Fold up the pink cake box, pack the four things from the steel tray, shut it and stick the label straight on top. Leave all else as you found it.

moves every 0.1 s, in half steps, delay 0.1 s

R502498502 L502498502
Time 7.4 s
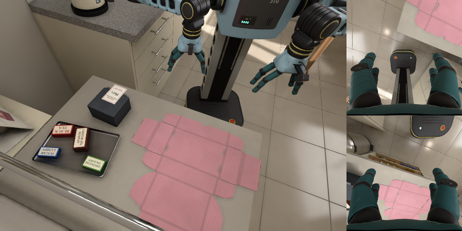C555 R515624395500600500600500498112t519434631i519566631m481566631r481434631e467581453 L586614362500600500400500502112t519566631i519434631m481434631r481566631e653571399

R502494502 L502496502
R502486502e500486498 L502486502e498488500
R502472502e500470498 L502472502e498474500
R502456502e500454498 L504454503e498456500
R502442502e500446498 L504442503e498448502
R502434502e501446496 L504436503e496444501
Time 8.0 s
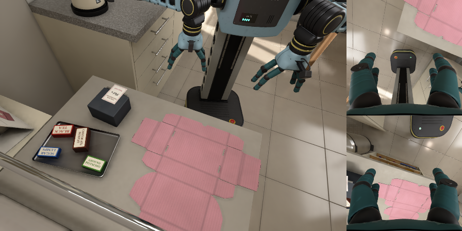C555 R515620395500600500600500498112t519434631i519566631m481566631r481434631e467578453 L586610362500600500400500502112t519566631i519434631m481434631r481566631e652567399

R502438500e501446496 L502440502e496446501
R504444503e501448496 L502444502e496448499
R504444503e501444496 L502444502e498448500
R504444503e500444498 L502444502e498446500
R502444502e500444498 L504444503e498446500
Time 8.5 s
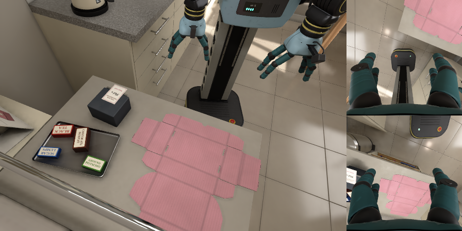C555 R515608395500600500600500498112t519434631i519566631m481566631r481434631e467566453 L586597362500600500400500502112t519566631i519434631m481434631r481566631e652555400

R502446502e500446498 L504448503e498448500
R502446502e500446498 L504446501e498448500
R502446502e500446498 L502446502e498448500
R502444502e500444498 L502444502e498446500
R502444502e500442498 L502444502e498444500
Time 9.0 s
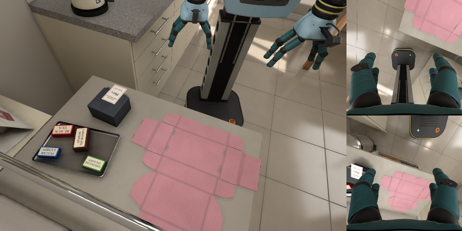C555 R515596395500600500600500498112t519434631i519566631m481566631r481434631e467555453 L586585362500600500400500502112t519566631i519434631m481434631r481566631e652543400

R502448502e500442498 L504450503e500446500
R504460501e500452498 L504462503e500456498
Re500470498 L504478503
hold
hold
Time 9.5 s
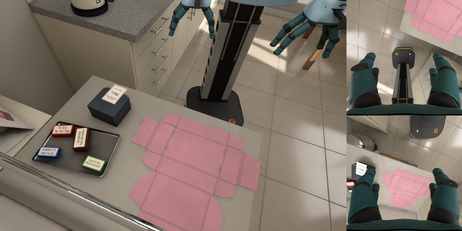C555 R515587395500600500600500498112t519434631i519566631m481566631r481434631e467544453 L586576362500600500400500502112t519566631i519434631m481434631r481566631e653533399

R502496502
hold
hold
hold
B503500496
B510501487
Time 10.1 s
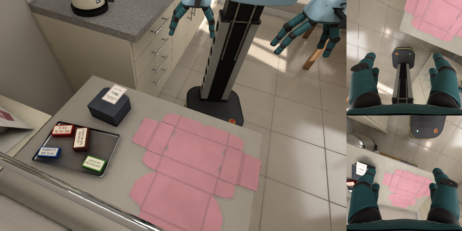C555 R515586395500600500600500498112t519434631i519566631m481566631r481434631e467544453 L586576362500600500400500502112t519566631i519434631m481434631r481566631e653533399

B519503475
B528504464
B536504454
B543504445
B549505438
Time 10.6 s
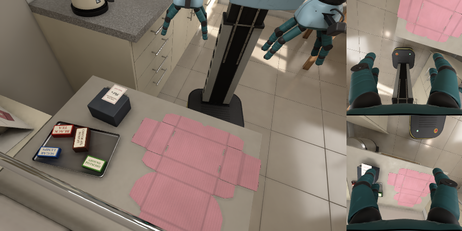C555 R508586393500600500599500488112t519434631i519566631m481566631r481434631e465544454 L576576353500600500401500512112t519566631i519434631m481434631r481566631e645533383

B553505432
B557505427
B559505424
B559505424
B558505426
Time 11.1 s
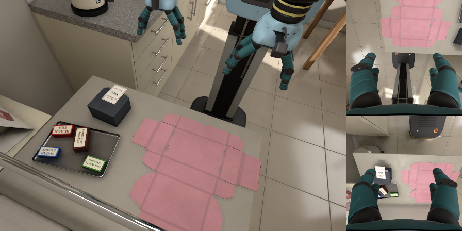C555 R488586388500600500593500464112t519434631i519566631m481566631r481434631e462544459 L545576333500600500407500536112t519566631i519434631m481434631r481566631e619533346

B556505429
B552505433
B547504439
B541504447
B534504456
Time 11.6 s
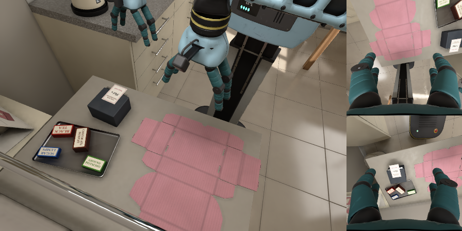C555 R468587389500600500582500442112t519434631i519566631m481566631r481434631e460544464 L509576322500600500418500557112t519566631i519434631m481434631r481566631e585533316

B525504467
B517502478
B508501490
hold
hold
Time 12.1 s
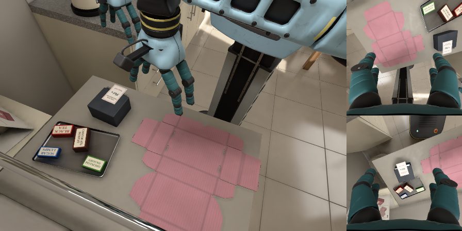C555 R459586391500600500575500434112t519434631i519566631m481566631r481434631e459544467 L493576320500600500425500566112t519566631i519434631m481434631r481566631e568533306

hold
hold
hold
hold
hold
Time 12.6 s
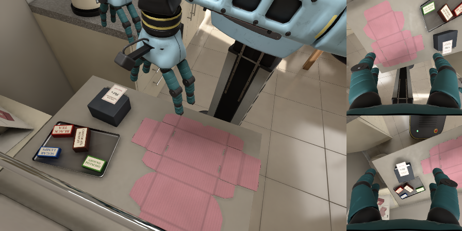C555 R459586391500600500575500434112t519434631i519566631m481566631r481434631e459544466 L493576320500600500425500566112t519566631i519434631m481434631r481566631e568533306

hold
hold
hold
hold
hold
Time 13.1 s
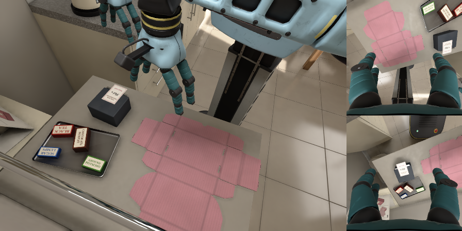C555 R459586391500600500575500434112t519434631i519566631m481566631r481434631e459544466 L493576320500600500425500566112t519566631i519434631m481434631r481566631e568533306

hold
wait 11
L502500509505498503500
L500504520517494507500
L496506540532488512500e513514484
L492502560549480518500e523520476
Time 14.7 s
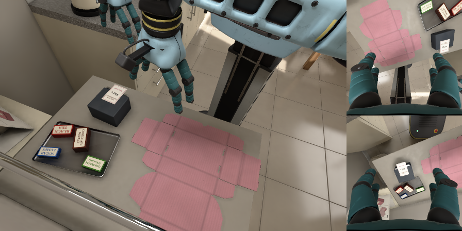C555 R459586391500600500575500434112t519434631i519566631m481566631r481434631e459544466 L493576322498600505424495564112t519566631i519434631m481434631r481566631e568534305

L490490580569470522500e533526468
L489470596588458521500e547540460
L490442602606446519500e556546456
L494406595624436510500e568554454
L496370573643426500500e578560454
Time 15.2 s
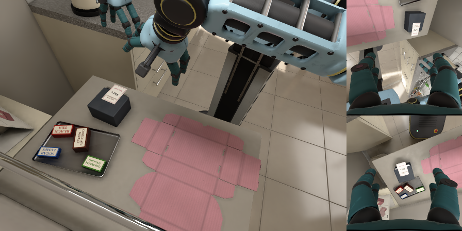C555 R459586391500600500575500434112t519434631i519566631m481566631r481434631e459544466 L489571341475581554414456527112t519566631i519434631m481434631r481566631e576539299

L500338533660418487500e590566457
L506322481675414471500e606570460
L512326421687414453500e620568469
L519354365698418439500e624564480
L533404335696422429500
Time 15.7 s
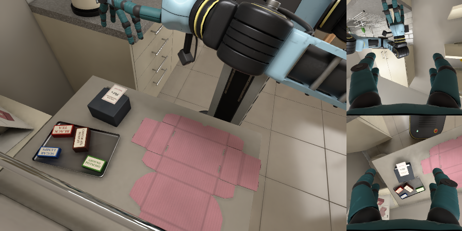C555 R459586391500600500575500434112t519434631i519566631m481566631r481434631e459544466 L488535342434500575425499434112t519566631i519434631m481434631r481566631e596551290

L548464328686426427500
L553514327653420436500
L552560331616412439500e601506516
L562604343583410431500e582496518
L576658372564418415500e568500517
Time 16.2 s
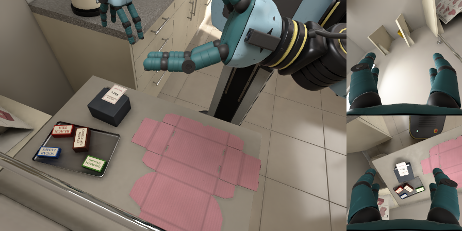C555 R460586391500600500575500434112t519434631i519566631m481566631r481434631e459544466 L496532304401485505484592465112t519566631i519434631m481434631r481566631e623557290

L594708417547432397500e546504515
L615738464537450383500e533510511
L637738507531470376500e519510508
L661718540527486375500e515514507
L674682561526502379500e507512505
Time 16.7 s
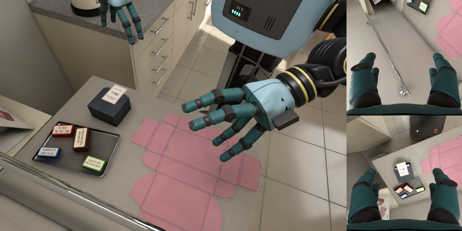C555 R460586391500600500575500434112t519434631i519566631m481566631r481434631e459544466 L519577291425560472562579503112t519566631i519434631m481434631r481566631e634558294

L646670576520524388500e482530497
L599668587515548403500e447554490
L557666591512562421500e425576489
L537646589510562437500e425580495
L531614580510554451500e438570502
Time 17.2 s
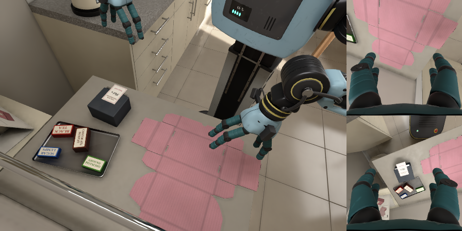C555 R460586391500600500575500434112t519434631i519566631m481566631r481434631e459544466 L544615307480598492597519486112t519566631i519434631m481434631r481566631e630565293

L528582567509542465500e454556507
L521552549509530477500e470538506
L513528527e485522505
hold
L504502503
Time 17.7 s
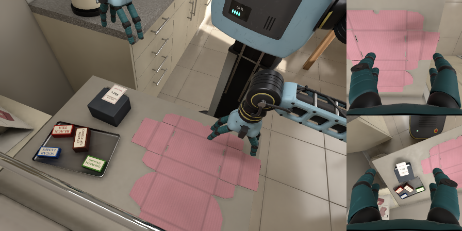C555 R460586391500600500575500434112t519434631i519566631m481566631r481434631e459544466 L548629319500600500593500463112t519566631i519434631m481434631r481566631e621577294

hold
hold
hold
hold
L502498500
L504498501
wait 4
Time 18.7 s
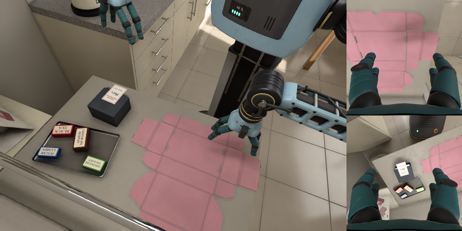C555 R460586391500600500575500434112t519434631i519566631m481566631r481434631e459544466 L549629319500600500593500463112t519566631i519434631m481434631r481566631e621577294

R509502498499498496500
R524506492494492487500
R545514480487482475500
R571518469479474461500
R594516457468468447500
R614506447456466432500
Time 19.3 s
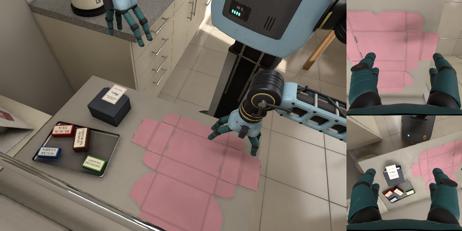C555 R468589387516598493580483443112t519434631i519566631m481566631r481434631e459545466 L549629319500600500593500463112t519566631i519434631m481434631r481566631e621577294

R625488435444470422500
R623466422431480415500
R606442409419496413500
R571422398411520413500
R520414390412546421500
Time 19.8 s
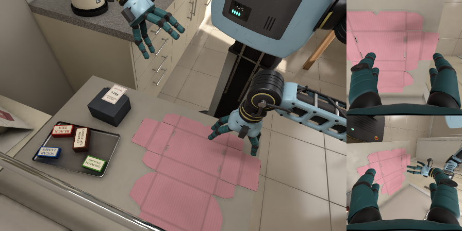C555 R494583371568563462560423478112t519434631i519566631m481566631r481434631e460549468 L549629319500600500593500463112t519566631i519434631m481434631r481566631e621577294

R457428386421574434500
R398464388440598452500
R353518400467612473500
R338578421498614498500
R358626445530600522500
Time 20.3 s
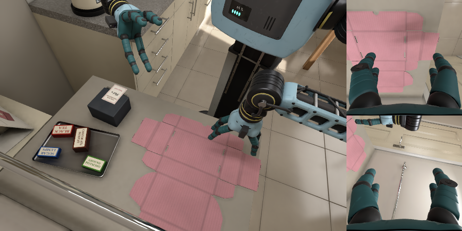C555 R479573346543508410520402500112t519434631i519566631m481566631r481434631e461553470 L549629319500600500593500463112t519566631i519434631m481434631r481566631e621577294

R402654468557574540500e480516457
R456660485575542552500e474528444
R509658504588510550500e474542434
R557650523593482543500e479556433
R589630544591460532500e487564434
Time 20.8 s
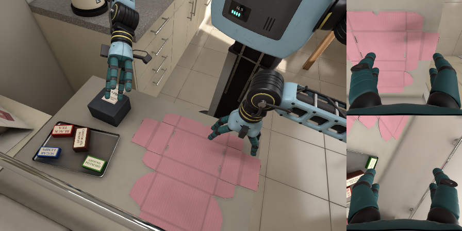C555 R463605340496552415540423451112t519434631i519566631m481566631r481434631e457558462 L549629319500600500593500463112t519566631i519434631m481434631r481566631e621577294

R608608560584444519500e495570442
R616584572576432507500e502572449
R615560578564428496500e508570459
R607538578553428490500e512566468
R594520574542434486500e513556474
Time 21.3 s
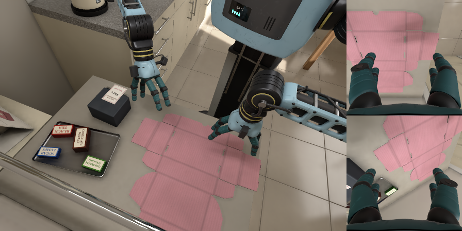C555 R485627354516590458572461443112t519434631i519566631m481566631r481434631e456572451 L549629319500600500593500463112t519566631i519434631m481434631r481566631e621577294

R575508562531442486500e512544480
R556500548521456486500e511534486
R535498531513470488500e508522489
R519498518e505514495
hold
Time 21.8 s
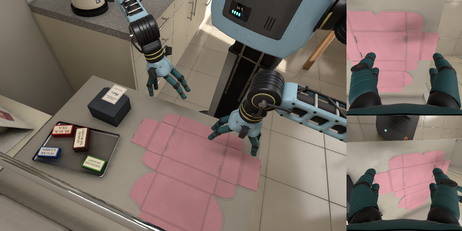C555 R498628366534593485586463464112t519434631i519566631m481566631r481434631e459581448 L549629319500600500593500463112t519566631i519434631m481434631r481566631e621577294

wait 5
R502498502
hold
hold
hold
R502514500t500509500i500491500m500491500r500509500 L507512516t500490500i500510500m500510500r500490500
R502526500t500512500i500488500m500488500r500512500 L513526529t500488500i500512500m500512500r500488500
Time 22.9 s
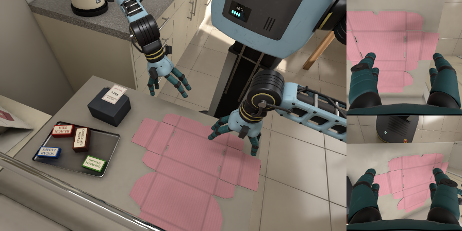C555 R499628367535593486586462465112t519434631i519566631m481566631r481434631e459581448 L549629319500600500593500463112t519566631i519434631m481434631r481566631e621577294

R502538502t500511500i500489500m500489500r500511500 L517538540t500489500i500511500m500511500r500489500
R502540502t500511500i500489500m500489500r500511500 L518540542t500489500i500511500m500511500r500489500
R502540502t500511499i500489499m500489499r500511499 L518540542t500489499i500511500m500511500r500489500
R502540502t500511495i500489497m500489497r500511497 L520540543t500489495i500511497m500511497r500489497
R500540500t500512487i500489490m500489490r500511490 L518540542t500488488i500511491m500511491r500489491
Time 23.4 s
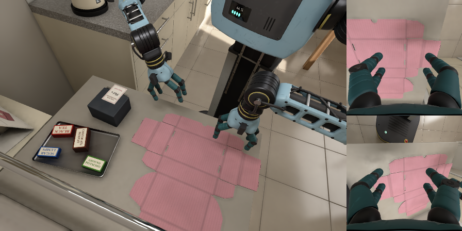C555 R499635367535593486586462465082t519452631i519550631m481550631r481450631e460584448 L552636326500600500593500463082t519548631i519450632m481450632r481550632e622581296

R500540500t500516483i500484484m500484484r500516484 L518542542t500484483i500514485m500514485r500486485
R502540500t500511489i500487488m500487488r500513488 L518540542t500488487i500514485m500514485r500486485
R502540502t500504499i500490497m500490497r500510497 L518542542t500497500i500509498m500509498r500491498
R502540502t500502497i500497495m500497495r500503495 L520540543t500499498i500502496m500502496r500498496
R502538502t500503498i500497498m500497498r500503498 L519538538t500497497i500503498m500503498r500497498
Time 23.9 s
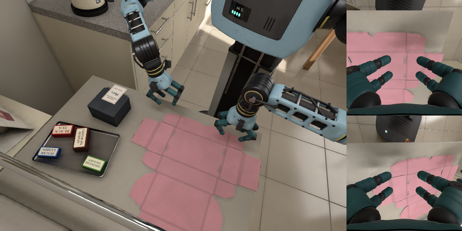C555 R499644366535593486586462465045t519470616i519531618m481531618r481469618e462586448 L555645335500600500593500463044t519530615i519469618m481469618r481531618e622586299

R502526500t500511494i500486493m500486493r500514493 L515526529t500488492i500515492m500515492r500485492
R502514500t500502499i500498499m500498499r500502499 Lt500500499i500501499m500501499r500499499
Rt500507496i500489494m500489494r500511494 Lt500494496i500511494m500511494r500489494
Rt500499499i500502498m500502498r500498498 Lt500505501i500495498m500495498r500505498
Rt500504497i500493495m500493495r500506495
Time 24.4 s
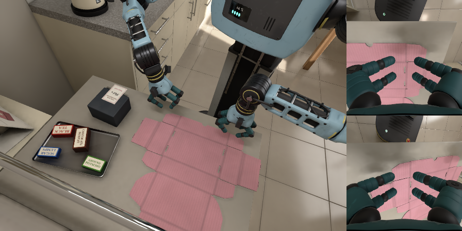C555 R499649366535593486586462465030t519476612i519523614m481523614r481477614e463588448 L557651340500600500593500463032t519525612i519476614m481476614r481524614e622589300

Rt500494501i500508500m500508500r500492500
Rr500493501
Rt500494502
Ri500504501m500504501 L500500500i500499500m500499500r500501500
R502512500 L504526501
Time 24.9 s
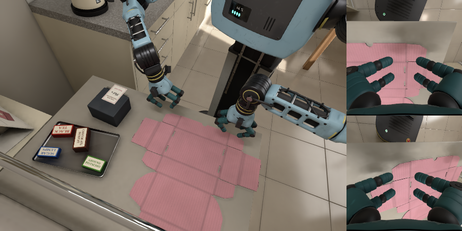C555 R499649366535593486586462465038t519473612i519527612m481527612r481474612e463588448 L557651340500600500593500463039t519528612i519472612m481472612r481528612e622589300

R504530501500498500500 L508560502
R506546501 L512582502
R506554499 L512582502500498500500
R506556499 L508566502
R506556499500498502500 L504552501
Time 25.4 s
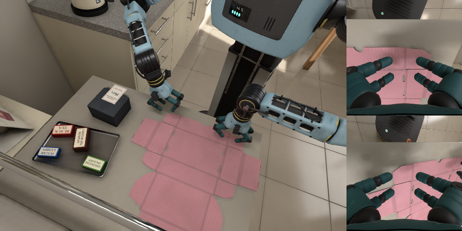C555 R500656366535593486586462465040t519472612i519528612m481528612r481472612e464591447 L558662340500600500593500463040t519528612i519472612m481472612r481528612e623592303

R506542501 L502534500e495504503
R504524501
L502510500
hold
hold
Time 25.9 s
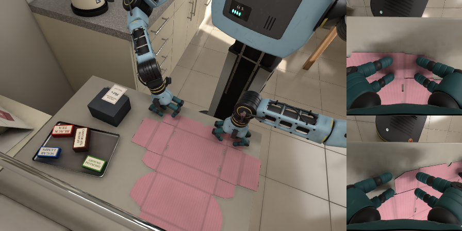C555 R500664366535593486586463466040t519472612i519528612m481528612r481472612e466593446 L559668340500600500593500463039t519528612i519472612m481472612r481528612e623593303

Lm500499501r500501501
Li500499501
R502502500
R504512499
R507518495
R511516494
R513508494 Lt500501501m500498502
